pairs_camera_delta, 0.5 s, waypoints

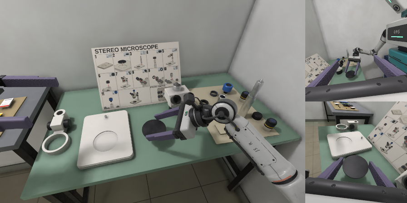R 7 98 567, -76 28 59, 30 -65 69, 93. L -252 -5 327, 99 -2 13, 11 65 -75, 128. Base. Camera 1246, 0 -75 -66

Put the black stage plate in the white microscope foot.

R: position x=-149 y=+23 z=-8 rotation rx=-0.7 ry=-2.9 rz=+2.0 grip=-10 | L: position x=+0 y=+0 z=+0
